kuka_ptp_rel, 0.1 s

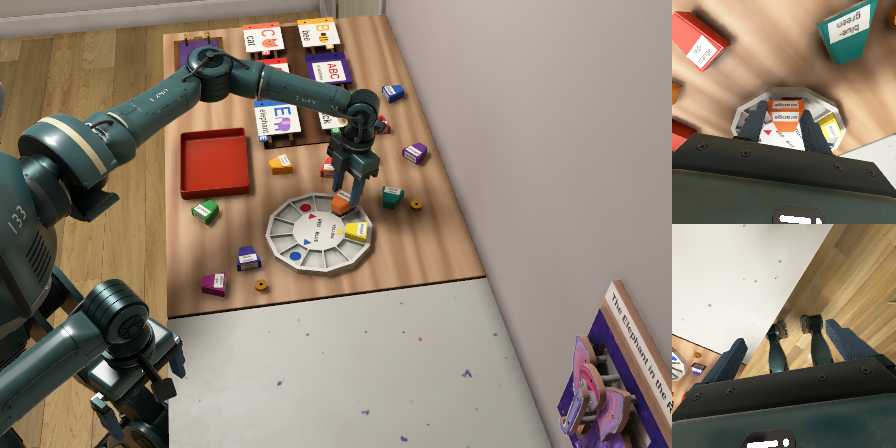R joints 104 14 -84 93 -76 98 -100, 417 3 227, 0 0 -100, 0 -100 0, 110. L joints 74 92 -87 67 -76 86 -133, 305 647 50, -6 -18 -98, 96 -28 0, 46. Torso joints 319. Base. Camera 948 -281 1173, -40 55 -73, 81 58 0

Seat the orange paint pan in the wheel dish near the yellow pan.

L: PTP_REL {A1 -0.40, A2 -0.31, A3 -0.33, A4 -0.37, A5 0.30, A6 -0.63, A7 -0.22}
L: GRIP(43.2)
